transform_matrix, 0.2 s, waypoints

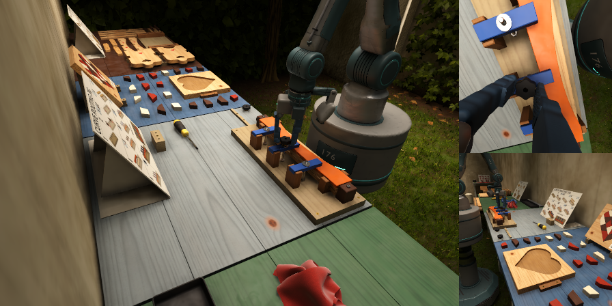R 336 -95 108, -1 -1 -100, -55 84 0, 35. Base. Camera 1054 260 597, -62 -53 -58, -66 75 3
matrix: -0.837 -0.547 -0.009 0.336 -0.547 0.837 -0.006 -0.095 0.010 0.000 -1.000 0.108; gripper: 0.035
base: 0.000 0.000 0.000

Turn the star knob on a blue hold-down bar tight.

matrix: -0.907 0.420 -0.004 0.351 0.420 0.907 -0.003 -0.093 0.002 -0.005 -1.000 0.108; gripper: 0.000
base: 0.000 0.000 0.001
